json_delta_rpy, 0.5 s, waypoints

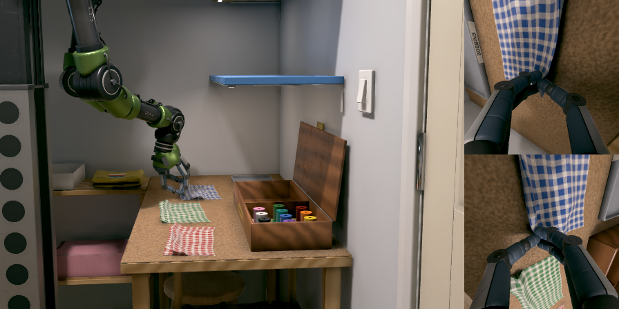R 354 113 27, 45 0 -89, 89 0 45, 0, tips 0 -11 143, 12 -2 145, -12 -1 144. L 353 301 27, 44 0 -90, -90 0 -44, 0, tips 0 1 144, 12 -8 147, -12 -10 144. Base. Camera 364 -1769 410, 8 99 -14, 100 -8 -1

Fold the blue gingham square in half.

{"right": {"position": {"x": 9.6, "y": 0.0, "z": 18.9}, "rotation": {"roll": 0.2, "pitch": -2.2, "yaw": 0.0}, "thumb": {"thumb_x": 0.0, "thumb_y": 19.5, "thumb_z": -10.8}, "index": {"index_x": 0.0, "index_y": -16.6, "index_z": -10.1}, "middle": {"middle_x": 0.0, "middle_y": -14.4, "middle_z": -8.3}}, "left": {"position": {"x": 10.1, "y": 0.0, "z": 18.6}, "rotation": {"roll": -0.2, "pitch": -2.2, "yaw": 0.1}, "thumb": {"thumb_x": 0.0, "thumb_y": -23.6, "thumb_z": -14.8}, "index": {"index_x": 0.0, "index_y": 23.7, "index_z": -12.3}, "middle": {"middle_x": 0.0, "middle_y": 13.6, "middle_z": -5.9}}, "base": {"forward": 0.0, "left": 0.2, "turn_left": 0.0}}
